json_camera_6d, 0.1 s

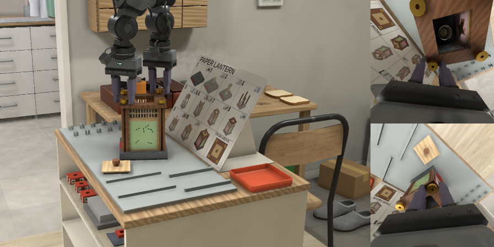R -177 -72 1528, -1 95 31, -96 -10 27, 35. L -79 -108 1643, -1 95 31, -96 -10 28, 35. Base. Camera 1362, 2 -95 -31
{"right": {"position": [-0.177, -0.072, 1.528], "rotation": [-0.291, 0.290, -0.912, -0.957, -0.101, 0.273], "gripper": 0.035}, "left": {"position": [-0.079, -0.108, 1.643], "rotation": [-0.293, 0.290, -0.911, -0.956, -0.100, 0.276], "gripper": 0.035}, "base": [0.000, 0.000, 0.000]}

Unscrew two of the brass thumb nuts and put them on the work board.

{"right": {"position": [-0.177, -0.072, 1.528], "rotation": [-0.461, 0.266, -0.847, -0.888, -0.152, 0.435], "gripper": 0.000}, "left": {"position": [-0.080, -0.108, 1.643], "rotation": [-0.462, 0.267, -0.845, -0.886, -0.159, 0.435], "gripper": 0.000}, "base": [0.000, 0.000, 0.000]}
